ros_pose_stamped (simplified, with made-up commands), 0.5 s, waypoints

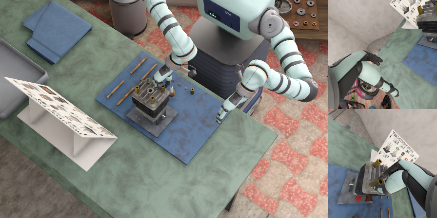R 576 33 243, -1 1 -100, 87 -50 -2, 7, tips 13 25 104, 13 51 105, 5 38 58. L 539 307 286, 0 0 -100, -98 18 0, 81, tips 13 7 104, 17 -86 105, 3 -86 105. Base. Camera 1276 623 1719, -37 -31 -87, -62 79 -2
right_pose: {position: {x: 0.5763, y: 0.0334, z: 0.2432}, orientation: {x: -0.866, y: -0.500, z: 0.001, w: 0.009}}
right_gripper: {position: 0.0065}
right_thumb: {thumb_x: 0.0132, thumb_y: 0.0253, thumb_z: 0.1040}
right_index: {index_x: 0.0132, index_y: 0.0509, index_z: 0.1050}
right_middle: {middle_x: 0.0051, middle_y: 0.0379, middle_z: 0.0578}
left_pose: {position: {x: 0.5395, y: 0.3075, z: 0.2857}, orientation: {x: 0.640, y: -0.768, z: 0.000, w: 0.001}}
left_gripper: {position: 0.0806}
left_thumb: {thumb_x: 0.0126, thumb_y: 0.0072, thumb_z: 0.1043}
left_index: {index_x: 0.0174, index_y: -0.0862, index_z: 0.1049}
left_middle: {middle_x: 0.0033, middle_y: -0.0860, middle_z: 0.1050}
base: {forward: 0.0000, left: 0.0000, turn_left: 0.000}

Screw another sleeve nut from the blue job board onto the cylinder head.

right_pose: {position: {x: 0.5762, y: 0.0333, z: 0.2433}, orientation: {x: -0.866, y: -0.500, z: 0.001, w: 0.009}}
right_gripper: {position: 0.0000}
right_thumb: {thumb_x: 0.0040, thumb_y: 0.0312, thumb_z: 0.1039}
right_index: {index_x: 0.0233, index_y: 0.0448, index_z: 0.1041}
right_middle: {middle_x: 0.0050, middle_y: 0.0378, middle_z: 0.0578}
left_pose: {position: {x: 0.5394, y: 0.3073, z: 0.2858}, orientation: {x: 0.640, y: -0.768, z: 0.000, w: 0.001}}
left_gripper: {position: 0.0802}
left_thumb: {thumb_x: 0.0127, thumb_y: 0.0076, thumb_z: 0.1042}
left_index: {index_x: 0.0174, index_y: -0.0862, index_z: 0.1047}
left_middle: {middle_x: 0.0032, middle_y: -0.0858, middle_z: 0.1050}
